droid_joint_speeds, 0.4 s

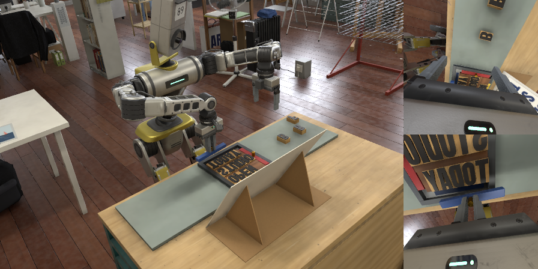R joints 104 21 -106 111 -81 75 83, 363 -36 83, 0 0 -100, 5 -100 0, 13. L joints 99 53 -79 106 101 -106 -34, 414 230 205, 0 0 -100, 100 0 0, 104. Torso joints 382. Base. Camera 1405 -774 904, -71 48 -51, 60 79 -10

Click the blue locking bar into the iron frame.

[-0.04, -0.25, 0.02, -0.11, 0.00, -0.01, 0.23, 0.94, 0.00, 0.01, 0.00, 0.00, 0.00, 0.00, 0.00, 0.06, 0.000, 0.000, 0.000, 0.000]
